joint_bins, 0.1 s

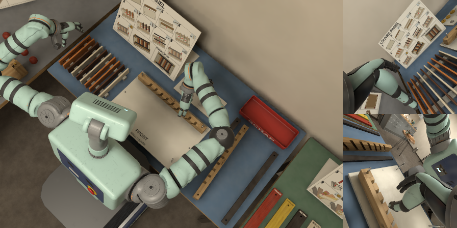R joints 103 37 -82 82 -109 140 -6, 447 -79 948, 1 1 -100, -94 -35 -1, 35, tips 13 15 105, 17 63 105, 3 63 105. L joints -38 78 77 127 124 -97 49, 329 454 1061, 0 0 -100, -100 0 0, 81, tips 13 10 103, 18 -89 104, 3 -90 105. Torso joints 192. Base. Camera 6 -306 2305, 27 18 -95, 67 -74 5

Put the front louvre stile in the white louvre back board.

134 141 118 146 123 125 108 112 128 128 128 128 128 128 128 128 128 128 128 128 128 128 128 128 255 128 128 128 128 128 128 128 128 128 128 128 128 128
